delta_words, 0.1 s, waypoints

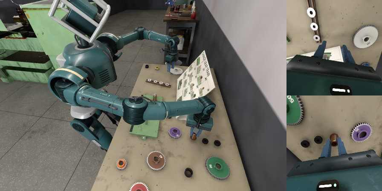R 246 637 419, 0 100 0, -95 0 30, 20. L 197 576 965, 0 100 0, 63 0 77, 50. Base. Camera 687, -2 66 75, 100 3 0

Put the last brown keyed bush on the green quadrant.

R left 9 up 43 away 3 ccw 1 close 19 L right 0 tipaway 0 B500500500
